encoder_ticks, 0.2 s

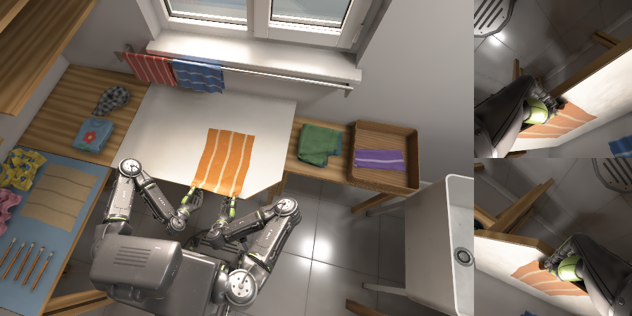R joints 72 23 -120 141 7 -111 -60, 360 -94 821, 100 1 -3, -3 0 -100, 0, tips 13 44 124, 22 47 124, 4 51 126, -13 47 122, -28 49 109. L joints 77 24 -123 142 10 -108 -56, 362 108 823, 100 0 -4, 4 0 100, 0, tips 10 -42 124, 17 -50 125, 3 -49 127, -13 -47 122, -28 -49 110. Torso joints 330. Base. Camera 142 -238 1887, 36 16 -92, 25 -97 -7
2866,2306,686,3648,2129,789,1364,0,13,44,124,22,47,124,4,51,126,-13,47,122,-28,49,109,2920,2319,649,3667,2165,815,1408,0,10,-42,124,17,-50,125,3,-49,127,-13,-47,122,-28,-49,110,330,0,0,2048

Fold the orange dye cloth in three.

2869,2310,686,3647,2130,796,1362,0,18,70,112,19,35,119,5,44,122,-13,48,122,-28,49,109,2922,2320,651,3664,2168,820,1406,0,19,-69,111,20,-35,119,5,-40,122,-13,-48,122,-28,-49,110,330,0,0,2048
